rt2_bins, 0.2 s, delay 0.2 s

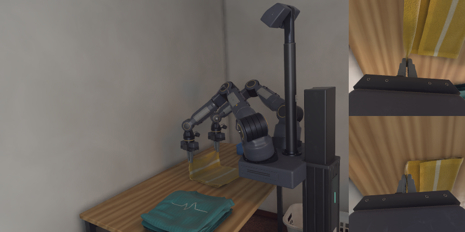R 530 -131 880, 2 0 -100, -100 1 -2, 4. L 534 133 879, 2 0 -100, -100 1 -2, 4. Base. Camera -572 1305 1404, 71 -69 -15, -70 -71 -8

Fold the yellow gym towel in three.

0 115 128 131 127 123 128 255 115 128 130 128 123 128 255 128 128 128
